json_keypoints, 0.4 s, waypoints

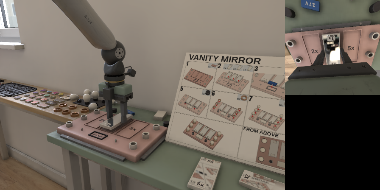R 486 290 770, 0 0 -100, 77 -64 0, 51. Base. Camera 489 -390 1061, 12 95 -30, 99 -13 -1
{"arm": {"points": [486.1, 290.0, 889.5, 458.9, 312.6, 769.5, 513.4, 267.2, 769.6]}, "base": [0.0, 0.0, 0.000]}

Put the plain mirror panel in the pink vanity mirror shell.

{"arm": {"points": [486.5, 290.0, 883.3, 463.1, 309.3, 763.3, 509.9, 270.3, 763.4]}, "base": [0.0, 0.0, -0.001]}
